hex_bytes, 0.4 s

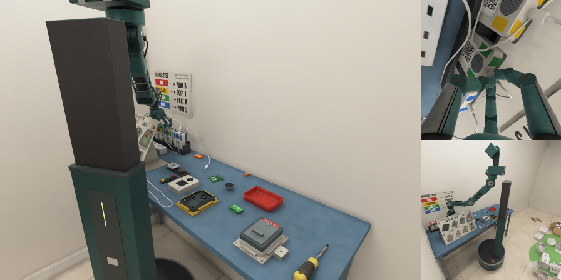R -282 429 1503, 44 79 43, 56 -61 55, 5, tips 0 1 141, 14 8 152, -13 8 151. Base. Camera 1404, 0 33 94, 100 0 0

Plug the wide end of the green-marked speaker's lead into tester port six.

80B96956069F82D7B5EE980077785680D8108077FB810807800800800
